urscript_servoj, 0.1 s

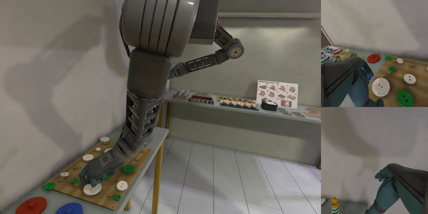R joints -65 22 20 130 93 -20 -32, 259 -303 266, 31 52 -79, 95 -20 24, 96, tips 15 -12 123, 21 106 124, 4 106 125, -13 107 122. L joints -21 64 -56 101 -41 -51 161, 225 388 56, 26 -23 -94, -66 -75 0, 42, tips 15 -8 118, 15 -86 119, 6 -44 74, -10 -40 66. Torso joints 767. Base. Camera -83 799 479, 24 -92 -30, -96 -27 7
servoj([-1.1384, 0.3807, 0.3516, 2.2612, 1.6154, -0.3513, -0.5571]) # right
rq_move(0) # right
set_thumb([0.015, -0.012, 0.123]) # right
set_index([0.021, 0.106, 0.124]) # right
set_middle([0.004, 0.106, 0.125]) # right
set_ring([-0.013, 0.107, 0.122]) # right
servoj([-0.3612, 1.1114, -0.9781, 1.7710, -0.7162, -0.8977, 2.8031]) # left
rq_move(143) # left
set_thumb([0.015, -0.008, 0.118]) # left
set_index([0.015, -0.086, 0.119]) # left
set_middle([0.006, -0.044, 0.074]) # left
set_ring([-0.010, -0.040, 0.066]) # left
set_torso([0.767])
set_base([0.000, 0.000, 0.0000])

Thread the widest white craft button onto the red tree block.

servoj([-0.3552, 1.1017, -0.9662, 1.7007, -0.7274, -0.8489, 2.8365]) # left
rq_move(144) # left
set_thumb([0.015, -0.009, 0.118]) # left
set_middle([0.007, -0.044, 0.074]) # left
set_base([0.000, 0.000, 0.0001])
